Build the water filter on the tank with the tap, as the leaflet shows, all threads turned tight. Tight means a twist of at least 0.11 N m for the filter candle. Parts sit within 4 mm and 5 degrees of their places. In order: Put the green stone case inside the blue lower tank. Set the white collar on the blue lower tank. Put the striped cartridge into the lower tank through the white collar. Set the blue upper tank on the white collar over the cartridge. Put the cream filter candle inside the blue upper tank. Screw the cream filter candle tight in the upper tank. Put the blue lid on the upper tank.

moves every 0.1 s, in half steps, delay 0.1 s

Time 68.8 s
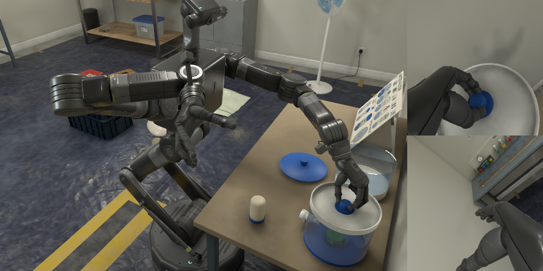C534 R506602395566515427426523437096t515488623i521606624m504606625r487607622l472604602e419593436 L609688430486597479431506572023t517473624i525435625m507434624r490457556l478458551e585642536

L499492502
L499486502
L501482503
L500484504
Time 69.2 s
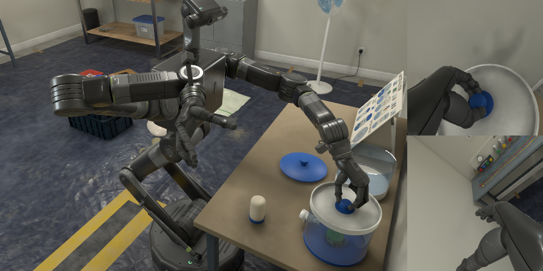C534 R506602395566515427426523437096t515488623i521606624m504606625r487607622l472604602e419593436 L609687430486597480431505572023t516473624i525435625m507434624r490457556l478458551e585641536

hold
hold
hold
L499500502
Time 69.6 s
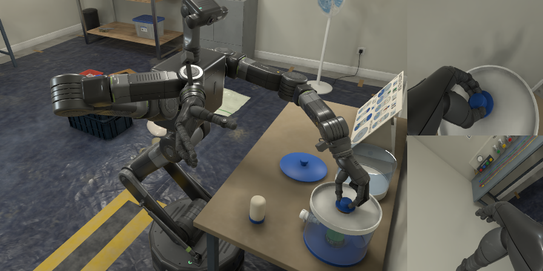C534 R506602395566515427426523437096t515488623i521606624m504606625r487607622l472604602e419593436 L609686430486597479431505572023t517473624i525435625m507434624r490457556l478458551e586640536

L499504502
L501510503501498498500
L501510503
L499508502t503465485i496518493m499516493
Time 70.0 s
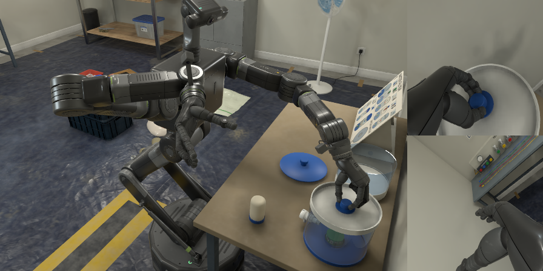C534 R506602395566515427426523437096t515488623i521606624m504606625r487607622l472604602e419593436 L609688430487597480431505572023t517473624i525435625m507434624r490457556l478458551e585641536

L501506503
L500506504
Lt503464484i498520493m499517493
Lt503463484
Lt503463483m499518492
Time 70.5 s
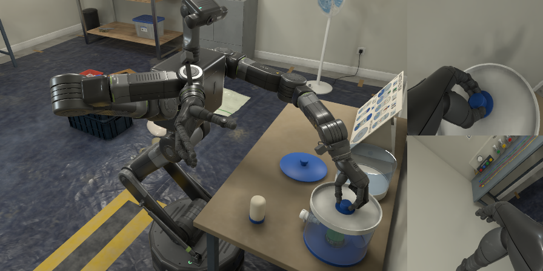C534 R506602395566515427426523437096t515488623i521606624m504606625r487607622l472604602e419593436 L609688430487597479430506572023t517472624i525435625m507434624r490457556l478458551e585641536

hold
L501502503t502464484m499517493
L499496502
L499490502t502465485i496519493
L501484503
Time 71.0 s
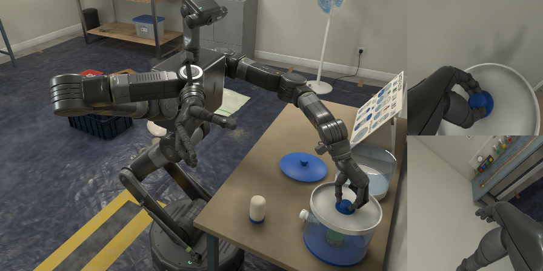C534 R506602395566515427426523437096t515488623i521606624m504606625r487607622l472604602e419593436 L609688430487597480430505572023t516472624i525435625m507434624r490457556l478458551e585641536

L501482503
Lt503466486m499516494
hold
L498496504
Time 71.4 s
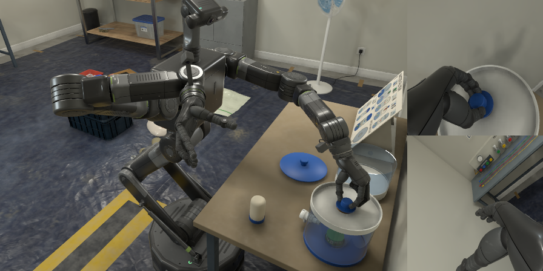C534 R506602395566515427426523437096t515488623i521606624m504606625r487607622l472604602e419593436 L609686430487597480431505572023t516472624i524434625m507433625r490457556l478458551e585640536

hold
hold
L499486502t503467487i497518494
L499472502
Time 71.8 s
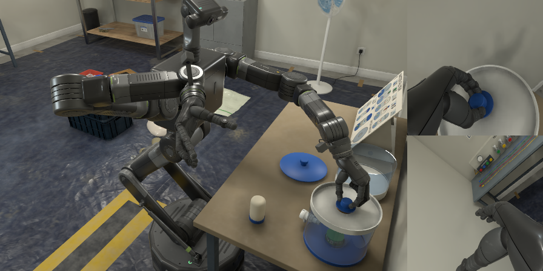C534 R506602395566515427426523437096t515488623i521606624m504606625r487607622l472604602e419593436 L609686430487597480430505572023t516472624i524435625m507433625r490457556l478458551e586640536

L499450502
L498430504
L500414504t503468487i497517494m499515493e501446498
L498410504498498499500t503469488m499514494e499442497
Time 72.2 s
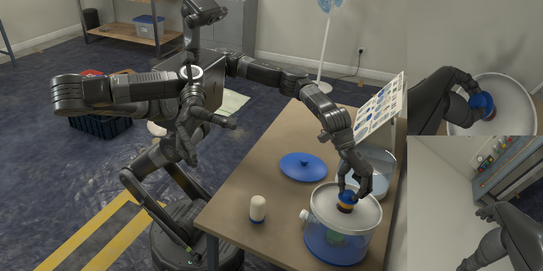C534 R506602395566515427426523437096t515488623i521606624m504606625r487607622l472604602e419593436 L609673430487597480431506572023t516473624i524435625m507434625r490457556l478458551e586633536

L498424504499494497500i497516494
L498444504498490495500
L496466505499484493500t503468487i498517494m499515494
L498482506498476490500
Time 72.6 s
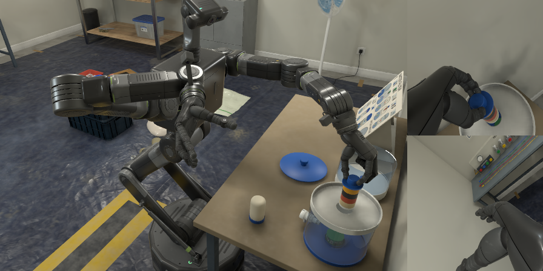C534 R506602395566515427426523437096t515488623i521606624m504606625r487607622l472604602e419593436 L609662430491597478427508568024t516473624i523435625m507434625r490457556l478458551e586626536

L496496505498474488500t503467486
L495506502498476488500
L495510502499484493500e492506488
L497510501500490496500e493514491
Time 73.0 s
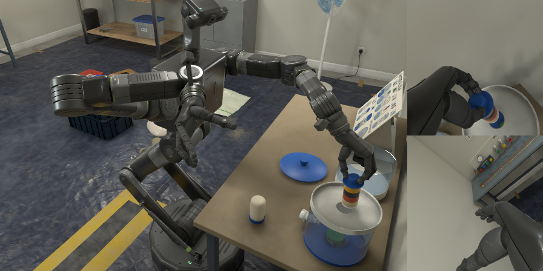C534 R506602395566515427426523437096t515488623i521606624m504606625r487607622l472604602e419593436 L609662430502597476417515554023t516473624i524435625m507434625r490457556l478458551e585623535

L498506504t502468487e497508497
L498502504
hold
hold
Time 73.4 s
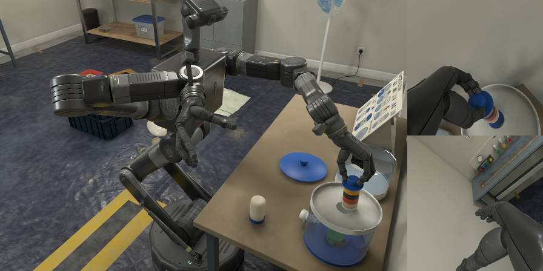C534 R506602395566515427426523437096t515488623i521606624m504606625r487607622l472604602e419593436 L609664430503597476416516552023t515473624i524435625m507434625r490457556l478458551e584625534

hold
L499488502499500502500
L501480503500498504500
L503480503502498510500
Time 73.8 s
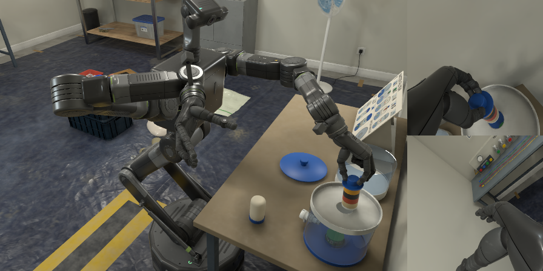C534 R506602395566515427426523437096t515488623i521606624m504606625r487607622l472604602e419593436 L609662430503597476416515552023t515473624i524435625m507434625r490457556l478458551e584624534

L503488503503498514500
L501502503502500512500
L501512503501500509500
hold
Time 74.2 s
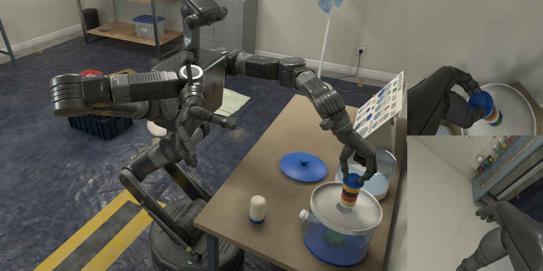C534 R506602395566515427426523437096t515488623i521606624m504606625r487607622l472604602e419593436 L609662430495597478414507551023t515473624i524435625m507434625r490457556l478458551e583624533

hold
L499496502500500500500
Lt503469488
L498496504
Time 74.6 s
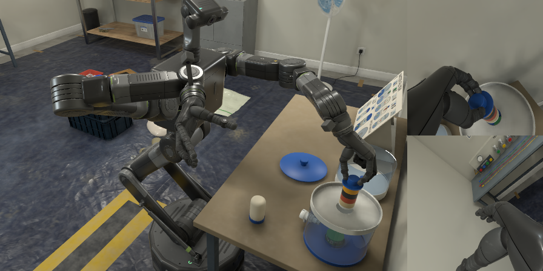C534 R506602395566515427426523437096t515488623i521606624m504606625r487607622l472604602e419593436 L609663430493597478414505551023t515473624i524435625m507434625r490457556l478458551e583625532

L500502504
L501510503
L502530501
L501552503
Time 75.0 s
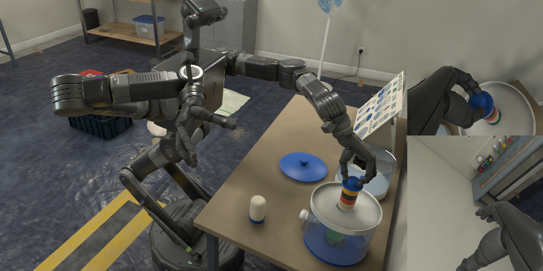C534 R506602395566515427426523437096t515488623i521606624m504606625r487607622l472604602e419593436 L609665430493597478414506551023t515473624i524435625m507434625r490457556l478458551e583625532

L501570503
L501578503
L499570502500500500500
L498552504
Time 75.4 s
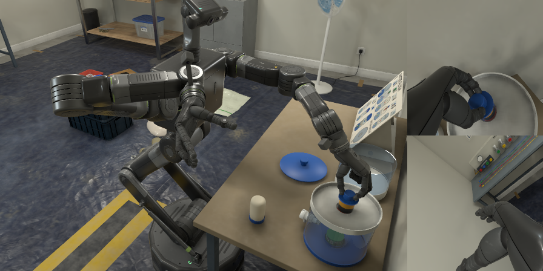C534 R506602395566515427426523437096t515488623i521606624m504606625r487607622l472604602e419593436 L610682430493597479414505551023t516473624i524435625m507434625r490457556l478458551e583634532

L499532502
L500522504
L500516504
L501512503
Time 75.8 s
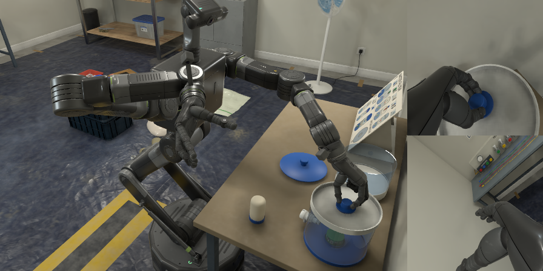C534 R506602395566515427426523437096t515488623i521606624m504606625r487607622l472604602e419593436 L609687430493597479414505551023t516473624i524435625m507434625r490457556l478458551e583637532

L501506503
hold
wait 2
L501498503
L501492503
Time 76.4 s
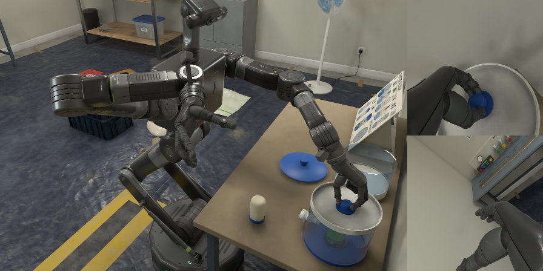C534 R506602395566515427426523437096t515488623i521606624m504606625r487607622l472604602e419593436 L610688430493597478414506551023t516473624i524435625m507434625r490457556l478458551e583638532

L499486502
L499480502
hold
hold
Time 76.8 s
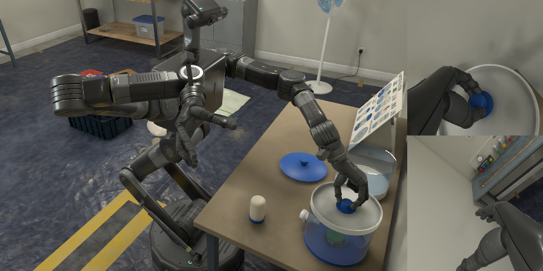C534 R506602395566515427426523437096t515488623i521606624m504606625r487607622l472604602e419593436 L610686430493597479414505551023t516473624i524435625m507434625r490457556l478458551e583636532

hold
hold
L498498504499500497500
L498500506498500495500
L497502507499500491500
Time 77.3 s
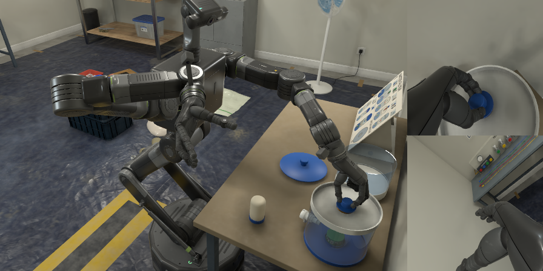C534 R506602395566515427426523437096t515488623i521606624m504606625r487607622l472604602e419593436 L610686430494597478414506551023t516473624i524435625m507434625r490457556l478458551e583636532

L495504507498502490500
L496504505498502490500
L498506506499500493500
L498508504
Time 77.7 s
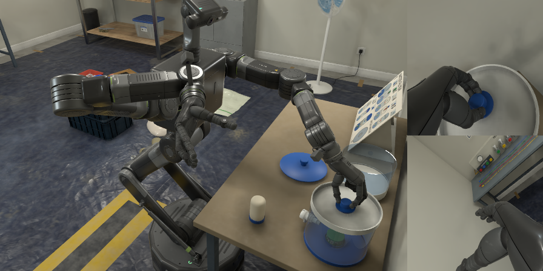C534 R506602395566515427426523437096t515488623i521606624m504606625r487607622l472604602e419593436 L609687430500597477415512552023t516473624i524435625m507434625r490457556l478458551e584637534

L500510504501500498500
L498510504
hold
Lt503468487i497519493m499517492
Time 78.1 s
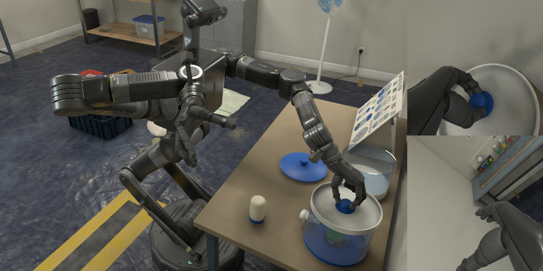C534 R506602395566515427426523437096t515488623i521606624m504606625r487607622l472604602e419593436 L609688430502597477415514552023t516472624i524434625m507433625r490457556l478458551e584637534

Lt504467486m499518491
Lt504466486i497520493
L498504504m499519491
L498496504t503465485i496521492
L499490502
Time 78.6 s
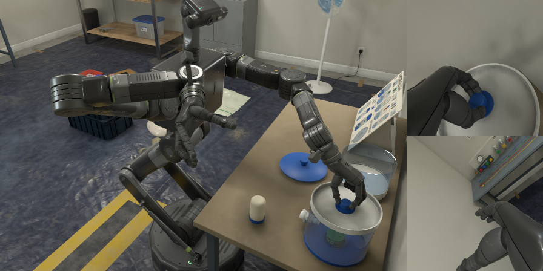C534 R506602395566515427426523437096t515488623i521606624m504606625r487607622l472604602e419593436 L609688431502597477415513552023t517472624i525434625m507433625r490457556l478458551e584637534

L499484502
L499482502t503466486i497520493m499518492
hold
hold
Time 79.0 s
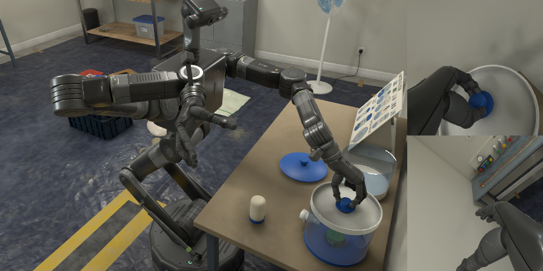C534 R506602395566515427426523437096t515488623i521606624m504606625r487607622l472604602e419593436 L609686430502597477415513552023t517472624i523434625m507434625r490457556l478458551e584636534

Lt502467487i498518494m498516493
hold
hold
L498500504498500499500
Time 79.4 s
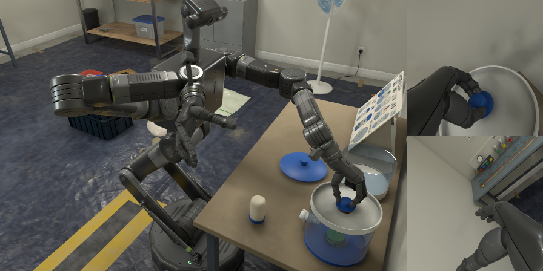C534 R506602395566515427426523437096t515488623i521606624m504606625r487607622l472604602e419593436 L609686430502597477415513552023t517472624i524434625m506434625r490457556l478458551e584636534

L498504504496500498500
L498508504t502468488
L497510501496500498500
L497508501
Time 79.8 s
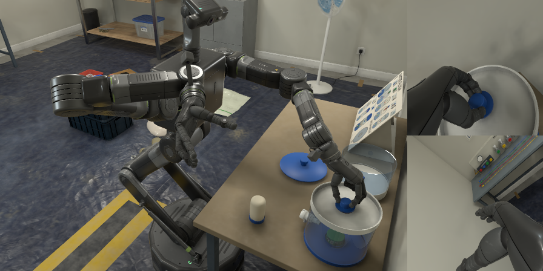C534 R506602395566515427426523437096t515488623i521606624m504606625r487607622l472604602e419593436 L609687431502597476415515551023t516473624i524435625m505434625r490457556l478458551e585636535

L498508504t502469488i497517494
L498508504
hold
Lt502468487i498519493m501517492
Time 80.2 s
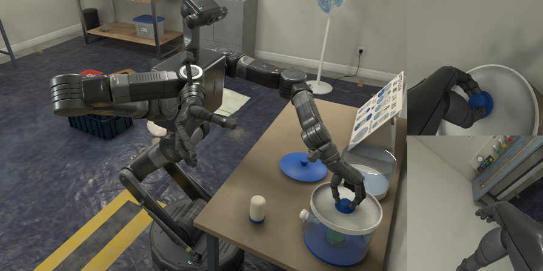C534 R506602395566515427426523437096t515488623i521606624m504606625r487607622l472604602e419593436 L609688430503597475416516551023t516472624i523434625m505434625r490457556l478458551e585637535

Lt502466486i498520493m501518492
hold
L499504502m499517492
L499496502i497519493
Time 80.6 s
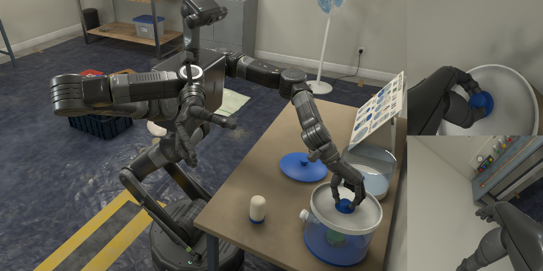C534 R506602395566515427426523437096t515488623i521606624m504606625r487607622l472604602e419593436 L609688430502597475415516551023t516472624i524434625m507433625r490457556l478458551e585637535

L499490502t501467487
L499484502
L499482502t502468488i497517494m499516493
hold
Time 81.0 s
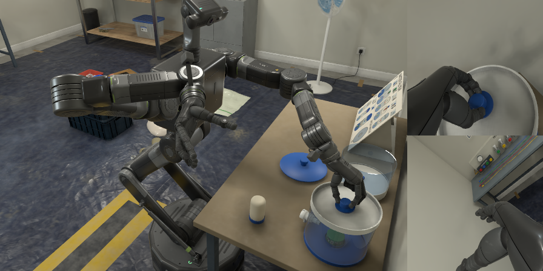C534 R506602395566515427426523437096t515488623i521606624m504606625r487607622l472604602e419593436 L609686430503597475416515551023t514473624i524435625m507434624r490457556l478458551e585636535

Li497516494m499515493
Lt504468488
Lt504469488i497515495
Lt504468488
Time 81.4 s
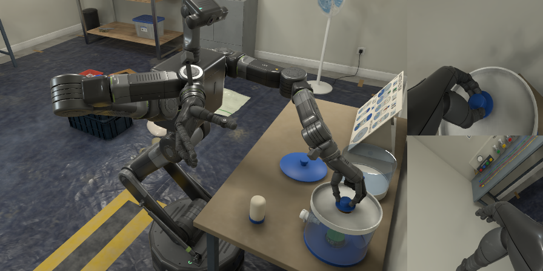C534 R506602395566515427426523437096t515488623i521606624m504606625r487607622l472604602e419593436 L609686430503597475416516551024t514473624i524435625m507434624r490457556l478458551e585636535

L501500503t504467487i498516494
L502506501502500501500
L504510500
L504512500503498499500
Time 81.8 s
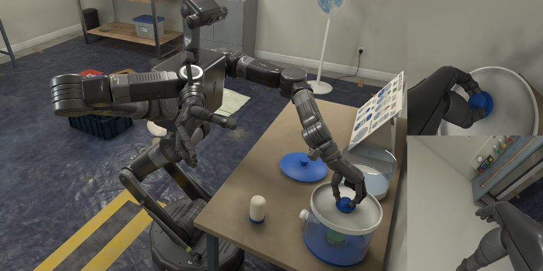C534 R506602395566515427426523437096t515488623i521606624m504606625r487607622l472604602e419593436 L609686430502597475416515551023t515473624i524435625m507434624r490457556l478458551e585636535

L504512502503498499500
L501512503
L501512503
Lt504467487i497518494m499517493
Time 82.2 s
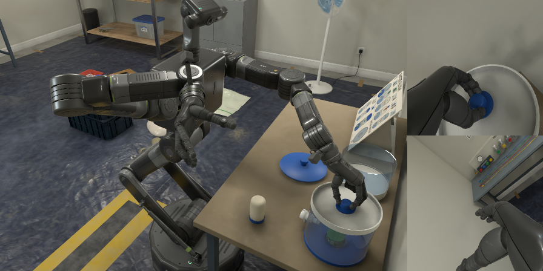C534 R506602396566515427426523437096t515488623i521606624m504606625r487607622l472604602e419593436 L609688430503597477415514551023t515472624i524435625m507433624r490457556l478458551e584637533

Lt504466486i496519493m498518492
Lt505465485i496520493m498519492
Lt505466486
L501504503t505465485m500520491
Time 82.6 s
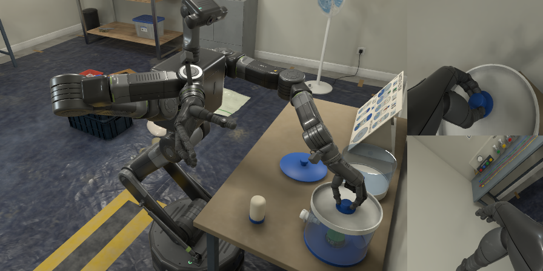C534 R506602395566515427426523437096t515488623i521606624m504606625r487607622l472604602e419593436 L609688430502597477415514551023t515472624i523434625m505433625r490457556l478458551e584637533

L501498503
L502490501
L502484501
L501482503t502466486i498520493m499517492
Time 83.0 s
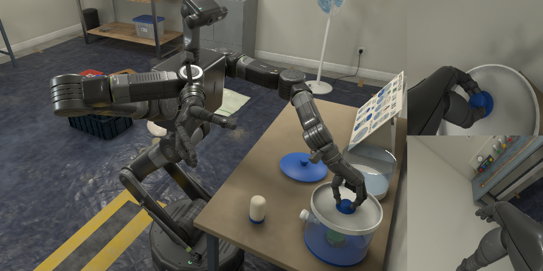C534 R506602395566515427426523437096t515488623i521606624m504606625r487607622l472604602e419593436 L609688430502597477415514551023t517472624i523434625m506434625r490457556l478458551e584636533

hold
Lt501467487i498518494m499516493
hold
Lt501469488i498517494m500515493
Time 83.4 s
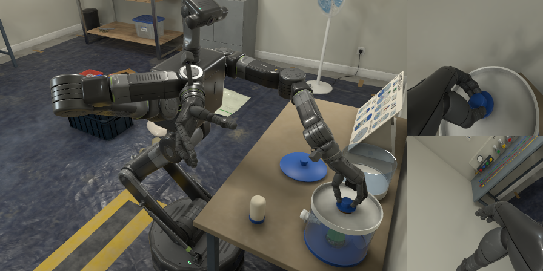C534 R506602395566515427426523437096t515488623i521606624m504606625r487607622l472604602e419593436 L609686430503597477415514551023t517473624i523434625m506434625r490457556l478458551e584636533

hold
L499502502t501470488
L499506502
L499510502
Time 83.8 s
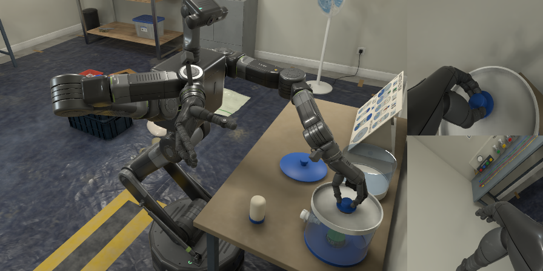C534 R506602395566515427426523437096t515488623i521606624m504606625r487607622l472604602e419593436 L609687430503597477415514551023t516473624i524435625m506434624r490457556l478458551e584636533

L499508502
L498506504
L498502504
hold
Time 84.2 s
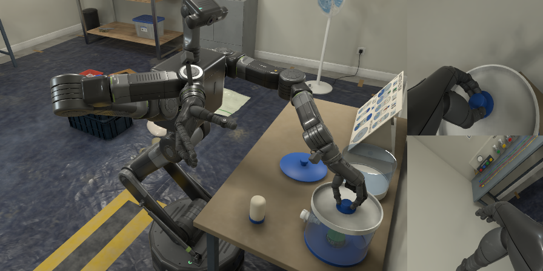C534 R506602395566515427426523437096t515488623i521606624m504606625r487607622l472604602e419593436 L609688430503597477415514551023t516473624i524435625m506434624r490457556l478458551e584637533

hold
L499502502t500484496i499508498m500508497
Lt501500500i500501500m500501500
Lt500501500i500499500m500499500
Lt500501500i500499500m500499500
Lt500502500i500498500m500498500
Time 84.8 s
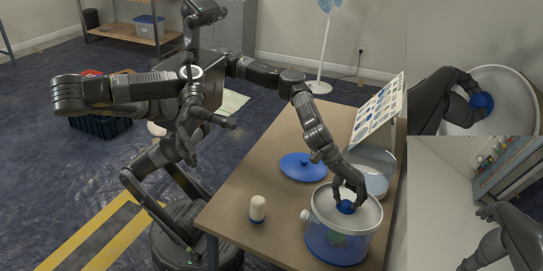C534 R506602395566515427426523437096t515488623i521606624m504606625r487607622l472604602e419593436 L610688430503597477415514551027t517474624i524432625m506432625r490457556l478458551e584637533

Lt500503500i499498500
Lt499506500i499496500m500495500r500500503l501502502
Lt498506500i500497500m500496500r500501503l501503503
Lm500499500r500502507l500502505
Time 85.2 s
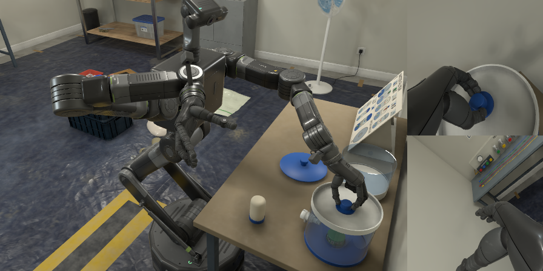C534 R506602395566515427426523437096t515488623i521606624m504606625r487607622l472604602e419593436 L609688430503597477415514551033t517477624i523429626m506428625r490458557l479460552e584637533

Lt497504501r500500504
L498496504t497510501i500495500m500495500r500501503
L498488504t497511501r500500502l501500502
L501472503t498511500i500496500r500500502
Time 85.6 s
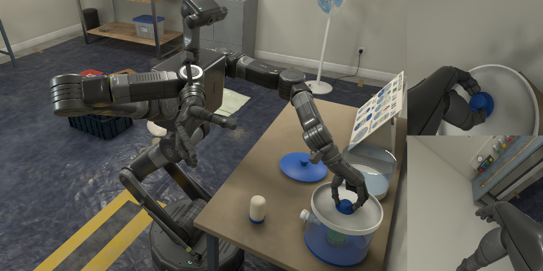C534 R506602395566515427426523437096t515488623i521606624m504606625r487607622l472604602e419593436 L609688430503597477415514551037t515479624i524427626m506427625r490459562l478461556e584636533

L501454503t500502500m500499500r500500502l501500502
L501450503t501497500r500500502l500500502
L499462502t501495500
L499476502r500501501
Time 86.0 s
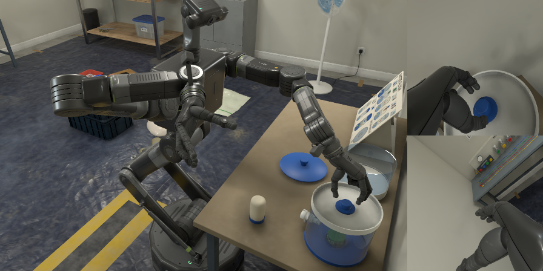C534 R506602395566515427426523437096t515488623i521606624m504606625r487607622l472604602e419593436 L609680430503597477415514551048t514486625i524423626m506423625r490459565l479461559e584632533

L499488502
hold
hold
hold
